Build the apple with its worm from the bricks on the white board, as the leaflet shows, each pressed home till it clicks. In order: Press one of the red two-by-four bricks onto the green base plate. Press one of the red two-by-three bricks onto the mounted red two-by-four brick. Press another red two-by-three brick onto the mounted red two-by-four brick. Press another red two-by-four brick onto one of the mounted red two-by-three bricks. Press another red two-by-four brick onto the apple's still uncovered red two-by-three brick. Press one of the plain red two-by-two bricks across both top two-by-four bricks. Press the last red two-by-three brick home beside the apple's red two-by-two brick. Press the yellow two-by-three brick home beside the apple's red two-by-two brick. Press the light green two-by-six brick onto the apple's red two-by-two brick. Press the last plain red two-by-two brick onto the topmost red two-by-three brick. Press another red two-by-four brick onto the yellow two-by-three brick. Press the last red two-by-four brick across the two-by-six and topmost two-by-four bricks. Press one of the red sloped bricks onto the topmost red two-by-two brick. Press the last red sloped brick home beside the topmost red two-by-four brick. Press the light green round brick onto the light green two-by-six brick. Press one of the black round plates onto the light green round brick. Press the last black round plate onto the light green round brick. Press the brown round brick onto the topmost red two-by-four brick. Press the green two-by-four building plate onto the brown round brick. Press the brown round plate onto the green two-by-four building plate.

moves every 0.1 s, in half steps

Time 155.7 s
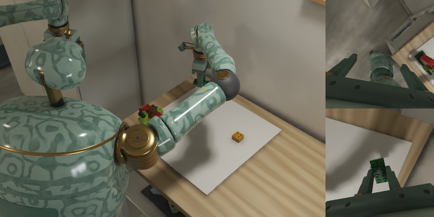C543 R526737541501600501536499593030e538683470 L406700531501600500597499475110e335655517

R416456418499524503500
R415460417499526503500
R413464416498528501500
R412466414498528501500
R412472414498526501500
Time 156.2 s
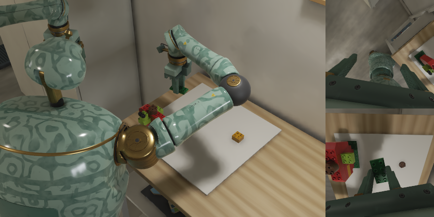C543 R503726520501600501557499582030e543679460 L405700531501600500597499475110e335655517

R412476414497526504500
R415488417497526504500
R424498426498522501500
R446510448498516501500
R469516473499510503500
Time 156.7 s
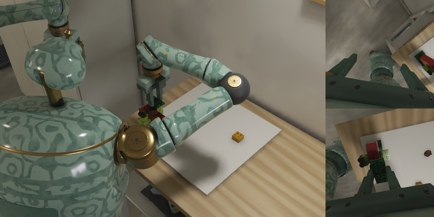C543 R483724501501600500573499569030e543679462 L405700531501600500597499475110e335655517

R488516488
R496508495
hold
hold
hold
R499502503500498500500
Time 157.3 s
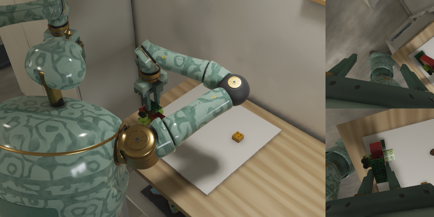C543 R482726499500600500574500567030e543680462 L405700531501600500597499475110e335655517

R500504504
R499504503
R498504501
hold
R499502498
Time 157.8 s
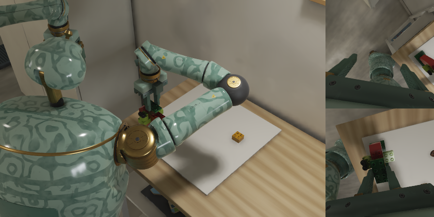C543 R481728500500600500574500568030e542681463 L405700531501600500597499475110e335655517

R501502497
R501504497
R501508497
R499512498
R499516498
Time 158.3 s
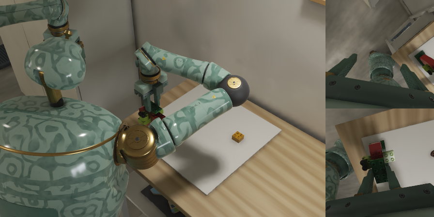C543 R482729500500600501574500568030e543682463 L405700531501600500597499475110e335655517

R499518498
hold
R499516498
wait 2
R499508498
R499502498498500501510
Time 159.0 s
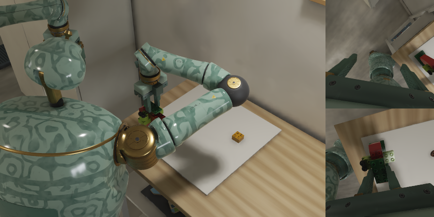C543 R482729500500600501574499568030e543682463 L405700531501600500597499475110e335655517

R499500498498500501509
hold
hold
R499494498
R502480499500498500500
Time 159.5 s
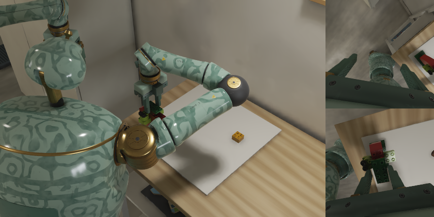C543 R481729500500600500574500568040e543682463 L405700531501600500597499475110e335655517

R512464506
R541462525500492500500
R570472544500484500503
R589496555500480500500
R594520557499478498500
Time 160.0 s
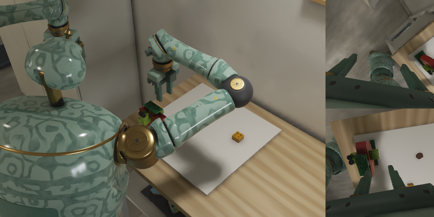C543 R495722508499600500566501575042e545679457 L405700531501600500597499475110e335655517

R592536558501478497500
R590544557502478499500
R588552553502480499500
R587558551502480499500
R580566550501482497500
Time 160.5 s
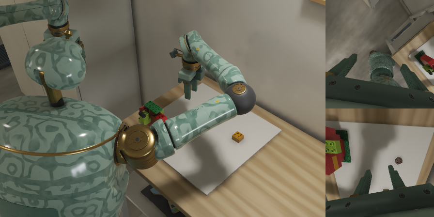C543 R519734523499600500550501586042e546684456 L405700531501600500597499475110e335655517

R574572547501482497500
R563578538502484499500
R548576530502488499500
R528560517
R511540508502498499500
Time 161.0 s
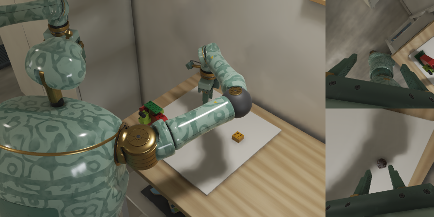C543 R534753532500600500540500592042e545692461 L406700531501600500597499475110e335655517

R502520504
R500508500
hold
hold
hold
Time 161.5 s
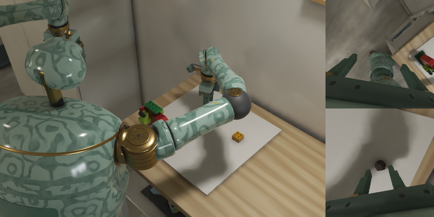C543 R535756532500600500540500592042e545694461 L405700531501600500597499475110e335655517

R498518501
R499534503
R501538502
R500530500500500500494
R499518498
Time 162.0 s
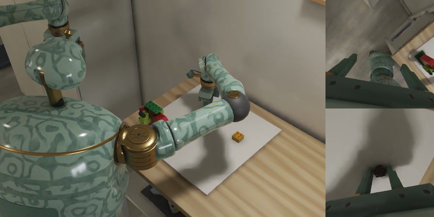C543 R535764533500600500539500592036e545697463 L406700531501600500597499475110e335655517

R499508498
hold
R499504498500500500463
hold
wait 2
R499502498
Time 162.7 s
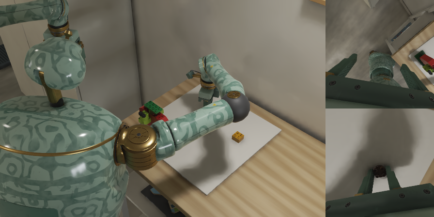C543 R535764533500600500539500592030e545697463 L405700531501600500597499475110e335655517

R501484497
R501458497
R499416498
R492392493500502500500
R465394477500508500500
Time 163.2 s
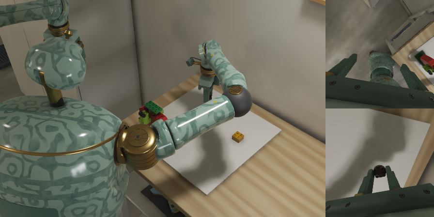C543 R533746532500600501541499591030e545690461 L405700531501600500597499475110e335655517

R435412458497514499500e503456479
R416428445497520499500e503464479
R407438441498522501500e501472484
R403446438498522501500e499476489
R400452435498524501500
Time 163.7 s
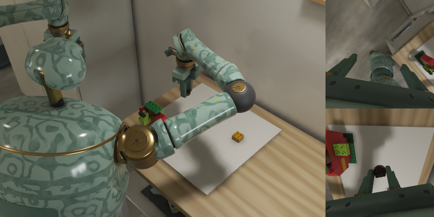C543 R510728517501600501557499582030e546681456 L405700531501600500597499475110e335655517

R397458434498524501500
R396466432499524503500
R402478436499522503500
R412490442498520501500
R439506461498514501500
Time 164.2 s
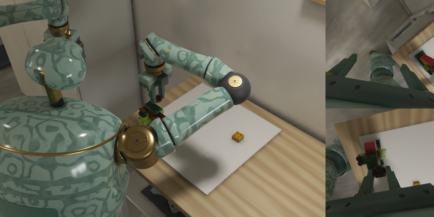C543 R484722501501600501572499569030e543677460 L405700531501600500597499475110e335655517

R467518478499508503500
R486516489
hold
R497502499
hold
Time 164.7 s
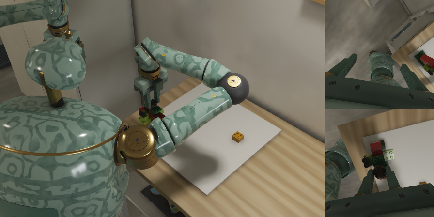C543 R482725500500600500574500568030e542679462 L405700531501600500597499475110e335655517

hold
hold
R500502500
R499504503500502500500
R499504503
R500504500
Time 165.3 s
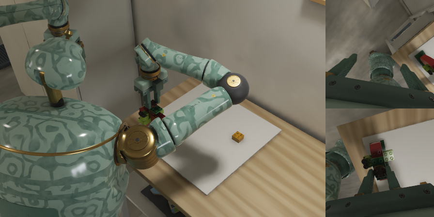C543 R482725500500600500574500567030e542680463 L405700531501600500597499475110e335655517

hold
R499502498
R501504497
R501506497
R501508497
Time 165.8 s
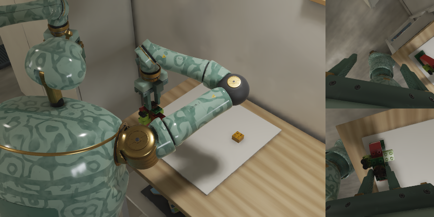C543 R482727500500600500574500567030e543680462 L405700531501600500597499475110e335655517

R500512500
R500516500
R500516500
R500516500
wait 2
R500508500
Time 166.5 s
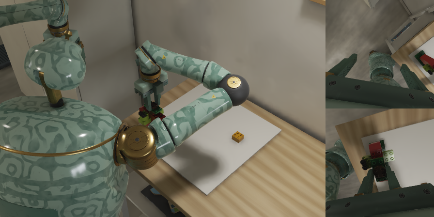C543 R482727500500600500574500567030e543681463 L405700531501600500597499475110e335655517

R500500500500500500510
hold
hold
R499498498
R499494498
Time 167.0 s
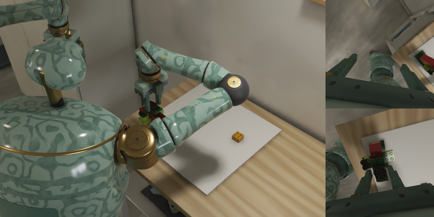C543 R482728500500600500574500567040e543681463 L405700531501600500597499475110e335655517

R499474498
R503452496500500500540
R513432485499500498540
R525420473499500498538
R542424453
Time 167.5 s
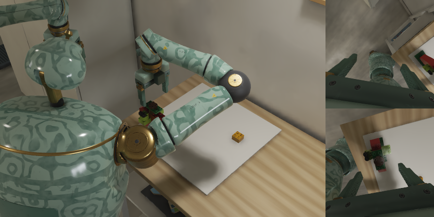C543 R484714497500600500574500567090e543674458 L405700531501600500597499475110e335655517

R555440438
R555460434
R546478444
R528490466
hold
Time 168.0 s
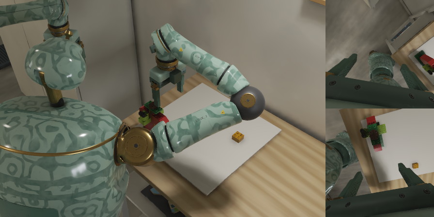C543 R496704483499600501574500567090e549674440 L406700531501600500597499475110e335655517

hold
hold
hold
hold
hold
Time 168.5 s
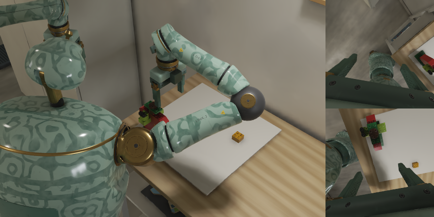C543 R496704483500600500574500567090e548674440 L405700531501600500597499475110e335655517

hold
hold
hold
hold
hold
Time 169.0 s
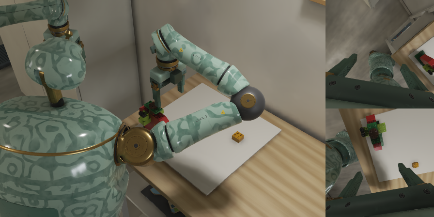C543 R496704483500600500574500567090e548674440 L405700531501600500597499475110e335655517

done
